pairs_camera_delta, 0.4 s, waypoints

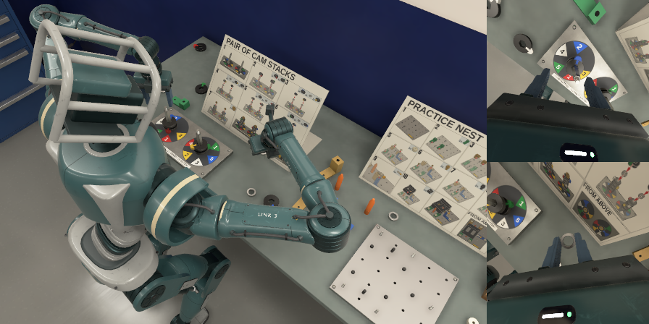R 63 -39 1173, -13 20 97, 95 -26 18, 27. L -283 -204 1263, 1 59 81, 99 12 -9, 67. Base. Camera 1038, 0 -59 -81

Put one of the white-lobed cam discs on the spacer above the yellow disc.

R: position x=-119 y=-57 z=-7 rotation rx=-0.1 ry=-17.2 rz=-23.1 grip=-9 | L: position x=-96 y=-34 z=+44 rotation rx=-0.1 ry=+4.6 rz=+6.2 | base forward=+0 left=+0 turn_left=+0.0
